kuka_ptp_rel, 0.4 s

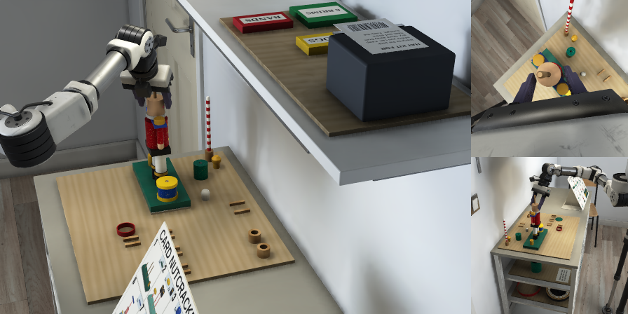R joints 69 91 -77 116 -77 72 -12, 720 8 256, 25 43 -87, 86 -52 0, 56. Torso joints 678. Base. Camera 351 -1685 1044, 28 83 -48, 95 -32 -1

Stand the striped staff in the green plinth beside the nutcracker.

PTP_REL {A1 -1.21, A2 0.84, A3 0.63, A4 -0.73, A5 0.52, A6 0.22, A7 0.75}
